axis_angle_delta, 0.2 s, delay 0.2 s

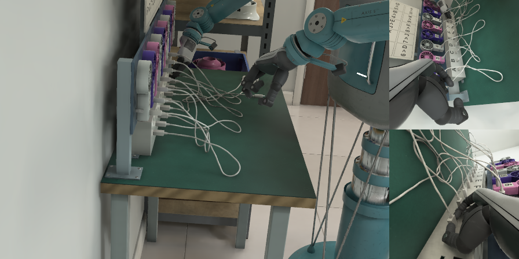R 505 -485 41, 51 -14 -85, 28 96 1, 5, tips 19 33 106, 18 60 108, 7 45 63. L 497 192 201, 48 12 -87, -22 97 1, 18, tips 17 -24 106, 17 -70 108, 7 -44 75. Base. Camera 940 1234 605, -27 -88 -39, -96 27 6

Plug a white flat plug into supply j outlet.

right position: -0.2 0.0 0.5; rotation: -0.16 -0.42 -0.89 0.6; gripper: 0.9; thumb: 0.0 -0.3 0.1; index: 0.0 0.2 0.0; middle: 0.0 0.0 0.0
left position: 0.1 0.0 -0.1; rotation: 0.40 0.92 0.01 0.1; gripper: 1.8; thumb: 0.0 0.0 0.0; index: 0.0 0.0 0.0; middle: 0.0 0.0 0.0
base: 0.0 0.0 0.0
